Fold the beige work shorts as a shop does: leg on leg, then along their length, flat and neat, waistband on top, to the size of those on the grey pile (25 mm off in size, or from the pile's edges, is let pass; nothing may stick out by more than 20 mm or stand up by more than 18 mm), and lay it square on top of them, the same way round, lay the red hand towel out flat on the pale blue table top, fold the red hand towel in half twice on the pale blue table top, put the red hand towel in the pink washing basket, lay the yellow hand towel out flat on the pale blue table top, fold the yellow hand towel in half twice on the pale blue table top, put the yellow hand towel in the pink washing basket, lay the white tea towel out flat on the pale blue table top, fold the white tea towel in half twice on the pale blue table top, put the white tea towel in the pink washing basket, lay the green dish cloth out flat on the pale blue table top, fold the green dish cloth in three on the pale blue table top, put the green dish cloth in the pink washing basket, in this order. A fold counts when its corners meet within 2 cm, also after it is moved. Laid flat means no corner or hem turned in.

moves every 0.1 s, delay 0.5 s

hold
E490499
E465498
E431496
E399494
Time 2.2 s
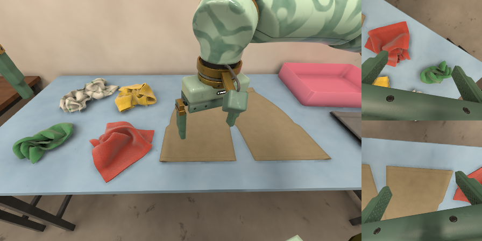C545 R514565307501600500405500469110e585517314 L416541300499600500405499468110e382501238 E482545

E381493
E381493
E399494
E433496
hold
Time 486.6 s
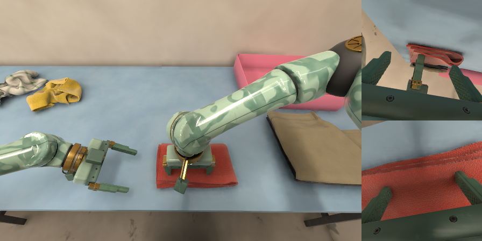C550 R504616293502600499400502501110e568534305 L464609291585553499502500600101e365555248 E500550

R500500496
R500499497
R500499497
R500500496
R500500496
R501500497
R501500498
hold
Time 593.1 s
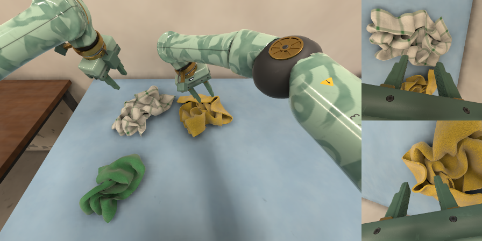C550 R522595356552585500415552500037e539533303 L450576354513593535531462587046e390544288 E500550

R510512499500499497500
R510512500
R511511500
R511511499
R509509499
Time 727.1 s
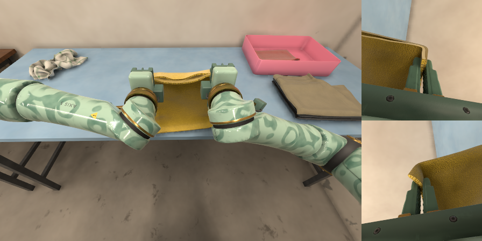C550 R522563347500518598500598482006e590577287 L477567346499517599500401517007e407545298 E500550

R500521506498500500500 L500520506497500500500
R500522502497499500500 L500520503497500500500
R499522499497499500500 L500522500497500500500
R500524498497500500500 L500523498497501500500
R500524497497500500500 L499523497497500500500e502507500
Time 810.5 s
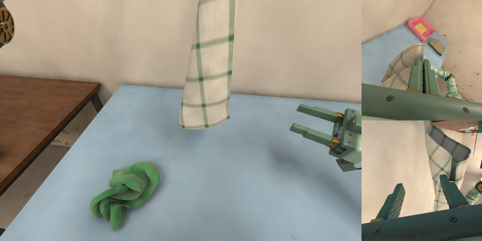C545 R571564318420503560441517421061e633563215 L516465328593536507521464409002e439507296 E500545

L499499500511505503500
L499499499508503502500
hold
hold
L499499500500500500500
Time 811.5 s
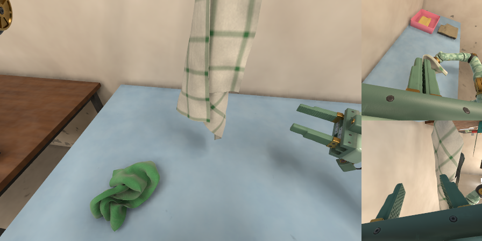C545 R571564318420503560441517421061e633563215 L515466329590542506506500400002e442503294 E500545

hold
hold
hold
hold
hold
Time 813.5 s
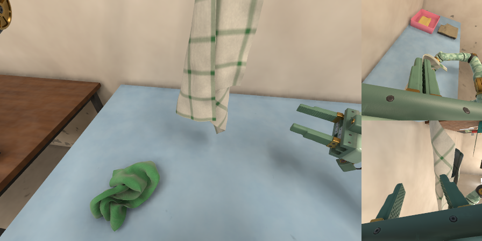C545 R571564318420503560441517421061e633563215 L515465329590542506506500400002e443503294 E500545

hold
hold
hold
hold
hold
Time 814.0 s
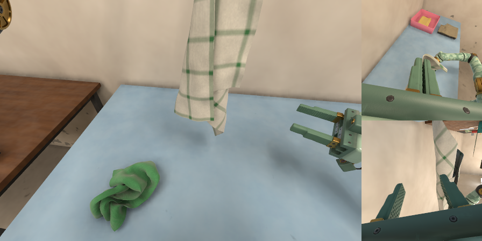C545 R571564318420503560441517421061e633563215 L515465329590542506506500400002e443503294 E500545

hold
hold
hold
hold
hold
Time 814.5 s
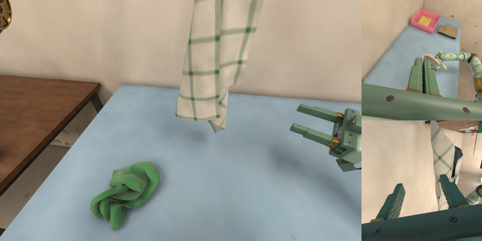C545 R571564318420503560441517421061e633563215 L515465329590542506506500400002e443503294 E500545

hold
hold
hold
hold
hold
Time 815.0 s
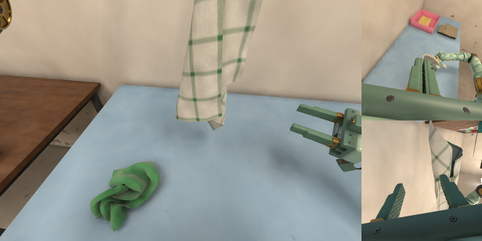C545 R571564318420503560441517421061e633563215 L515465329590542506506500400002e443503294 E500545

hold
hold
hold
hold
hold
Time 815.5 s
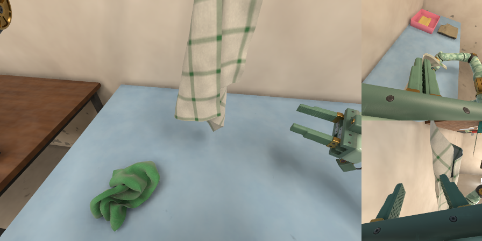C545 R571564318420503560441517421061e633563215 L515465329590542506506500400002e443503294 E500545

hold
hold
hold
hold
hold
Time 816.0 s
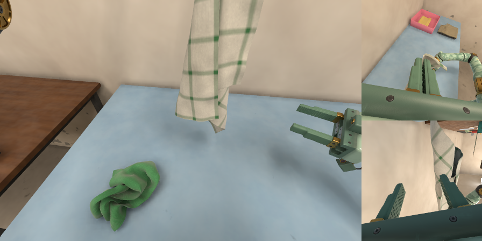C545 R571564318420503560441517421061e633563215 L515465329590542506506500400002e443503294 E500545

R496496498499498499497
R491492496497497498500
R485488494494496496500
R480486492492494496494
R477487492492494495500
R476490493492494495497
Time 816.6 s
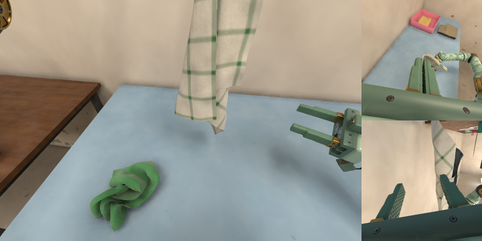C545 R570564318420504559442517420057e633562215 L515465329590542506506500400002e443503294 E500545

R475492494492494495500
R474493495492494496497
R473495497491494496500
R473498498492494495495
R472500498494492495500
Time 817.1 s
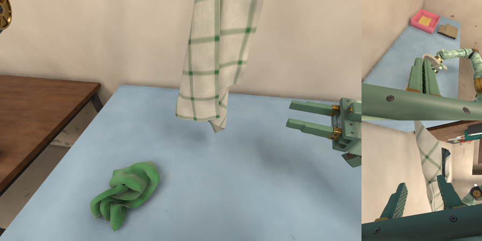C545 R561558315415516551450511414049e636553220 L515465329590542506506500400002e443503294 E500545

R471501499497491496494
R468504500498490497500
R467506500499490498497
R473506501500492498500
R480505500500495499500
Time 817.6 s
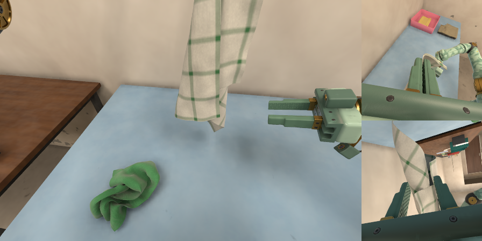C545 R545556313412531535463501407041e637538235 L515465329590542506506500400002e443503294 E500545

R490502500500497499500
R497500500
R500499499500500500500
hold
hold
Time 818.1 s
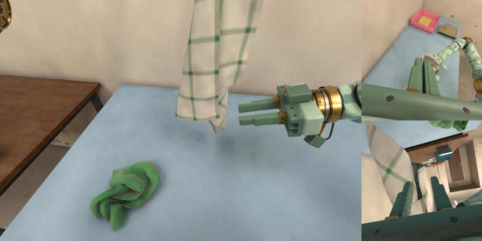C545 R531559314409536522477501403032e633530250 L515465329590542506506500400002e443503293 E500545

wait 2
R498501500e498496503
R495504501
R492506501
R490507501
R489506501e496504508
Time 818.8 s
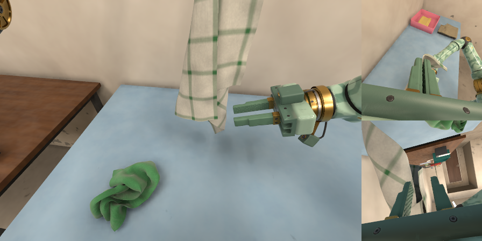C545 R529559314409536520478500402032e631529253 L515465329590542506506500400002e443503294 E500545

R489505501500501500500e498505508
R489504500
R489504501
R489500503
R488500501
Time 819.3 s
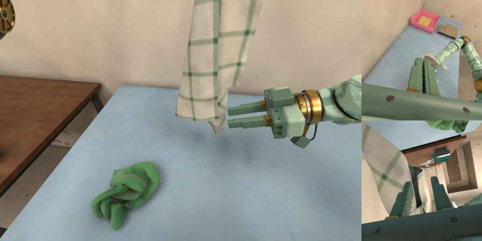C545 R526563315409536520478500402032e629529258 L515467329590542506506500400002e442504294 E500545

R488499501e495502510
R489499502
R491499502 L500500500
R493498501
R496499500
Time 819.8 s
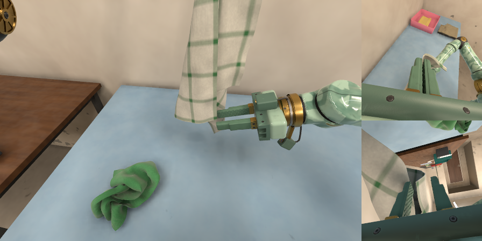C545 R520565316409536521478500403032e626530264 L515467330590542506506500400002e442504294 E500545

hold
hold
hold
R500499499
hold
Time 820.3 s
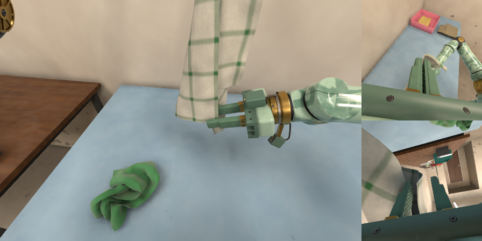C545 R515564317409536521478500403032e624529267 L515466329590542506506500400002e442504294 E500545

hold
hold
hold
hold
hold
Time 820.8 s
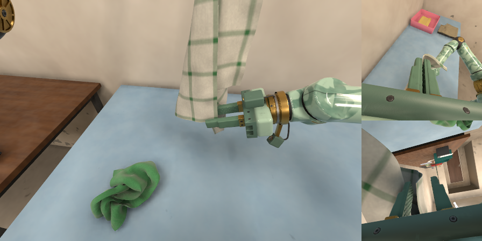C545 R515564317409536521478500403032e624529267 L515466329590542506506500400002e442504294 E500545

hold
hold
hold
R500499500500500500488
R500499501500500500468
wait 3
R500499499
hold
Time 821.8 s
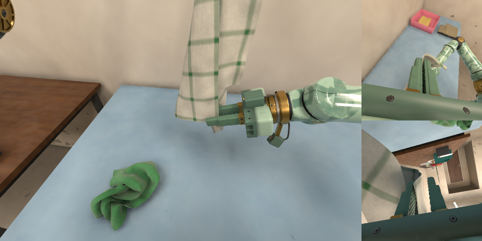C545 R515564317409536521478500403002e624529267 L515466329590542506506500400002e442504294 E500545

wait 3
R503499501 L498499498498499499500
R507498502 L495500497494497499500
R511497503501500500500 L492500497490495498500
R514496504 L491500496488494497500
R515496504501500499500e507510489 L491501495487493497500
R515496504501501499500e506511489 L490501496486492497500
R515495504e505509490 L490501496486492497500
R515496504501500500500e505508491 L490503497486493497500
